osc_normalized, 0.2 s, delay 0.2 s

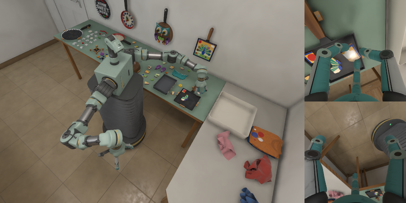R 312 -540 203, 0 0 -100, -31 95 0, 142, tips 0 -82 147, 71 41 147, -71 41 147. L 717 244 93, 23 -8 -97, 97 -4 23, 35, tips 0 19 143, 27 -10 146, -27 -9 146. Base. Camera 551 -760 1128, -16 58 -80, 94 33 5

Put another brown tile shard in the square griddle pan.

[-0.001, 0.003, 0.001, 0.000, 0.000, 0.000, -1.00, 0.000, 0.000, 0.000, 0.000, 0.000, 0.000, 0.000, 0.000, 0.000, 0.004, 0.001, -0.074, 0.025, -0.010, -0.072, 0.71, 0.000, 0.000, 0.000, 0.000, 0.000, 0.000, 0.000, 0.000, 0.000, 0.000, 0.000, 0.000]
